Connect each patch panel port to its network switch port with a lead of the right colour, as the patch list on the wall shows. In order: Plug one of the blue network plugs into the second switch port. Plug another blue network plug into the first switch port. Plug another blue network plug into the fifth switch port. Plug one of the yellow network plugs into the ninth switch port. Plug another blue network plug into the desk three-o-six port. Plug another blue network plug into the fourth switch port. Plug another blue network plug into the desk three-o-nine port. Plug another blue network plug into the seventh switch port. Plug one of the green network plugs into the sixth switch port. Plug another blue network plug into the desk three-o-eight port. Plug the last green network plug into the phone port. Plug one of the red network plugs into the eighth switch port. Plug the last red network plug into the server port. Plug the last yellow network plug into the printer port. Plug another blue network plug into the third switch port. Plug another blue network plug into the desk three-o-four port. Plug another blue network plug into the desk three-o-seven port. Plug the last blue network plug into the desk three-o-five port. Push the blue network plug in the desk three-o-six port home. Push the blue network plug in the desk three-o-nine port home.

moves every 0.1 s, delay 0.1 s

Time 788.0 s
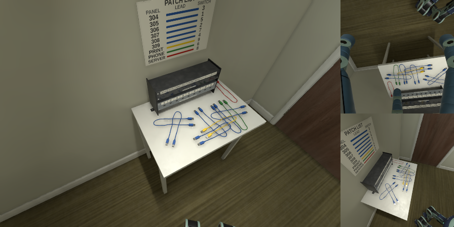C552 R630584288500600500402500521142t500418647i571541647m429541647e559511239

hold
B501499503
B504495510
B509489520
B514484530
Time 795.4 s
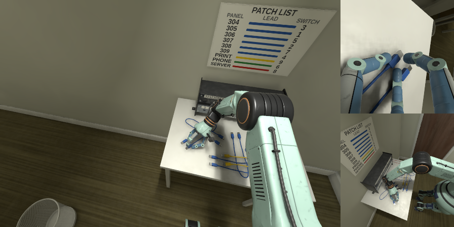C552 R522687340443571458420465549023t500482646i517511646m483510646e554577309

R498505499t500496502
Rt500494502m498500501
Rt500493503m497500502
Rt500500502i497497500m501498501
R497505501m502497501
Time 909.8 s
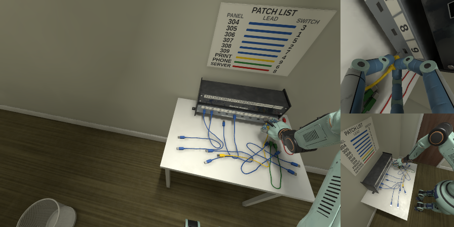C552 R629672361516565574592462513005t500486646i503501640m488507646e592553285

Rt498516491
Rt498516491i498499499
Rt498516491
Rt498516491
Rt498516491
Rt498516491
Rt498516491
Rt498516491
Rt498516491
Rt498516491
Rt498516491
Rt498516491
Rt498516491
Rt498516491
Rt498516491
Rt498516491
Rt498516491
Rt498516491
Rt498516491
Rt498516491
Rt498516491
Rt498516491
Rt498516491
Rt498516491
Rt498516491
Rt498516491
Rt498516491
Rt498516491
Rt498516491
Rt498516491
Rt498516491
Rt498516491
Rt498516491
Rt498516491
Rt498516491
Rt498516491
Rt498516491
Rt498516491
Rt498516491
Rt498516491
Rt498516491
Rt498516491
Rt498516491
Rt498516491
Rt498516491
R500500501502500499500t498516491
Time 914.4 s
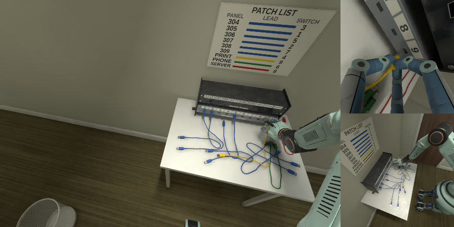C552 R629672361516565574592462513005t500486646i503501640m488507646e592553285

R501499504506500496500t498516491
R502499504507500495500t498516491
Rt498516491
Rt498516491
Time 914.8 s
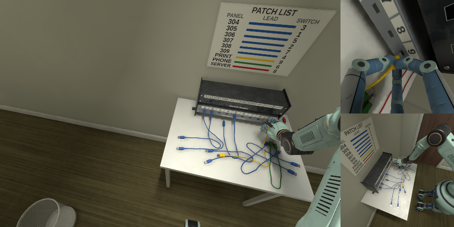C552 R629671362519558579590457511005t500486646i503501640m488507646e592555286

R500499500t498516491
Rt498516491
Rt498516491
Rt498516491
Rt498516491
Rt498516491
Rt498516491
Rt498516491
Rt498516491
Rt498516491
Rt498516491
Rt498516491
Rt498516491
Rt498516491m515482487
Rt498516491
Rt498516492
Rt498516492
Rt498516492
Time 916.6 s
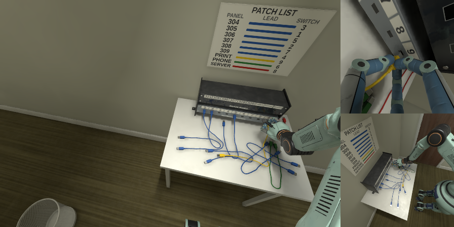C552 R629671362519558579590457510005t500486646i503501640m488507646e592555286

Rt498516491m516482487
Rt498516491
Rt498516491
Rt498516491
Rt498516491
Rt498516491m515482487
Rt498516491
Rt498516491
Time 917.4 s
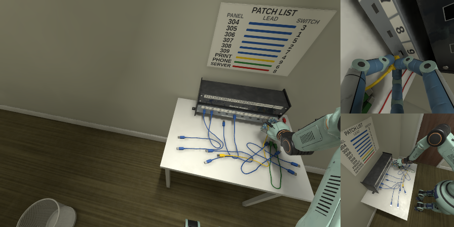C552 R629671362519558579590457510005t500486646i503501640m488507646e592555286

Rt498516491
Rt498516491
Rt498516491
Rt498516491
Rt498516491
Rt498516491
Rt498516491
Rt498516491
Rt498516491
Rt498516491
Rt498516491
Rt498516491
Rt498516491
Rt498516491
Rt498516491
Rt498516491
Rt498516491
Rt498516491
Rt498516491
Rt498516491
Rt498516491i498499498
Rt498516491
R500501501t498516491
Rt498516491i498499499
R500501503t498516491
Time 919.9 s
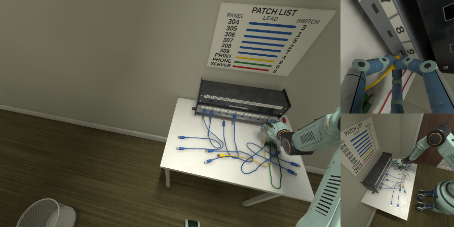C552 R630671362519558579590457510005t500486646i503501640m488507646e592555286

R501500506t498516491
Rt498516491
Rt498516491
Rt498516491
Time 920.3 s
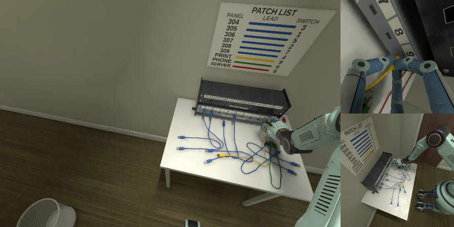C552 R630671364519558579590457511005t500486646i503501640m488507646e592556286

Rt498516491
Rt498516491
Rt498516491
Rt498516491
Rt498516491
Rt498516491
Rt498516491
Rt498516491
Rt498516491
Rt498516491
Rt498516491
Rt498516491
Rt498516491
Rt498516491
Rt498516491
Rt498516491
Rt498516491
Rt498516491
Rt498516491
Rt498516491
R500501502t498516491
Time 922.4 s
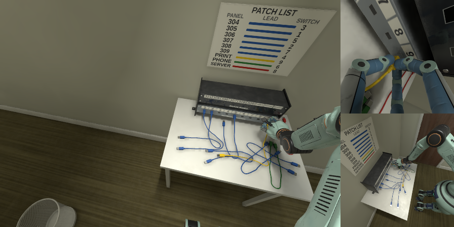C552 R630671364519558579590457510005t500486646i503501640m488507646e592556286

R501501503t498516491
R501500505t498516491i499500500
R501500506t498516491
R501501505t498516491
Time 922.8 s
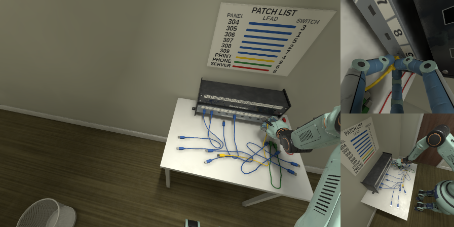C552 R630671365519558579590457511005t500486646i502501640m488506646e592556287

Rt498516491
Rt498516491
Rt498516491
Rt498516491
Rt498516491
Rt498516491
Rt498516491
Rt498516491i499499499
Rt498516491
Rt498516491
Rt498516491i499499500
Rt498516491
Rt498516491
Rt498516491
Rt498516491
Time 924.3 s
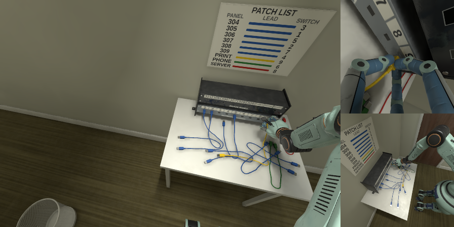C552 R630671365519559579590457511005t500486646i503501640m487506646e592556287

Rt499511495m512490493
R500501501t500503499i499500500m503497499
R500500500t500498500i501501500m499501500
R500499499t500496500i503502500m497501500
R500499497i504502500
R499498493
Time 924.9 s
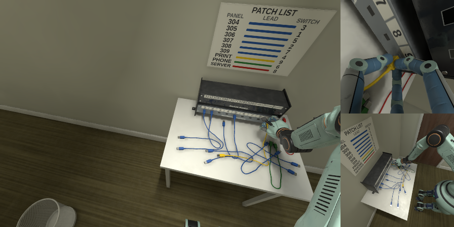C552 R630671364519558579590457510011t500482646i505503640m485507646e592556286

R498498489
R499500488
R499502489i502501501m499501500
Ri506503503
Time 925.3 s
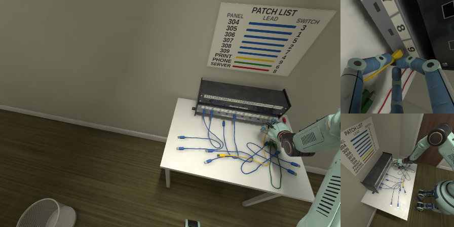C552 R629671360519558579590457510013t500481646i506503641m484508646e592554285

R499501498i508505504m499502500
Rt500499500i508505504
R500500500i506504503m499501500
Ri504502502
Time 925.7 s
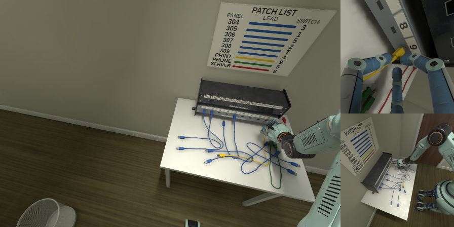C552 R629671359519558579590457510021t500481646i515508645m483509646e593554285

R500500500t500504501i499499502m504498501
R500501499i498499501m504498500
R500502498m504498500
Rt500506500i496498500m505497500
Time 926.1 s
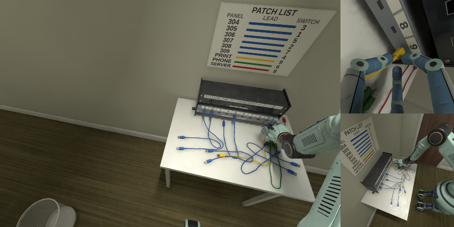C552 R629671359519558579590457510016t500484647i514508647m486508647e593554285

Ri496498500
R500500501i496498500
R501500504t500505498i495497498m505497497
R501500507t500501500i498499500m501500500
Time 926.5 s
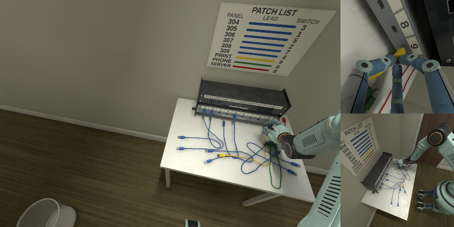C552 R629671359519558579590457510007t500489647i510506646m490505647e593555285

R502499510
R503499513
R504498515t500499500
R505499514
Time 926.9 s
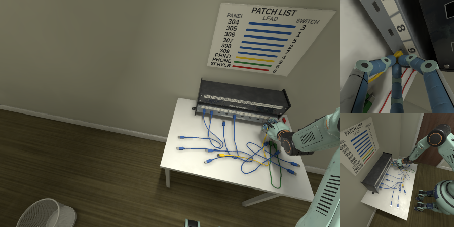C552 R630671363519559579590457511006t500489647i509505647m490504647e592556287

R505501511
R504500509t500501500
Rm501502500
hold
Rt500502500
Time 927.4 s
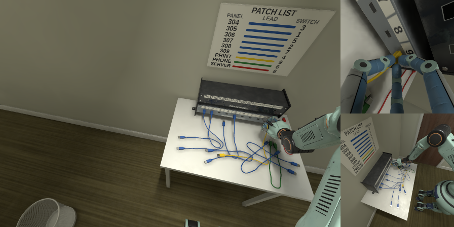C552 R630671364518559578590457511008t500488646i509505647m489506647e593556287

R503500508t500492500i508505500m494506499
R502499503t500490501m492506499
R500497498t500489501m491506499
R498494489t500493500i504502500m496501500
R494487483t500499500
